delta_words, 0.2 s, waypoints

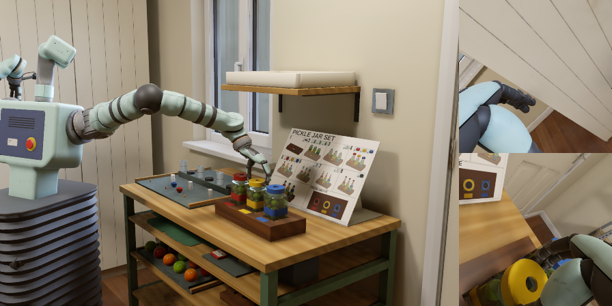R 90 379 1463, 0 100 0, 77 0 -63, 51, tips 13 8 104, 21 72 105, 5 72 105. L -978 179 2129, 1 100 0, 61 -1 -79, 81, tips 13 10 103, 18 -89 104, 3 -90 105. Base. Camera 525, 0 19 98, 100 1 0

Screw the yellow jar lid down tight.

R right 1 near 1 tipnear 1 cw 27 close 15t502526496i498484498m499485497 L right 0 B500500500
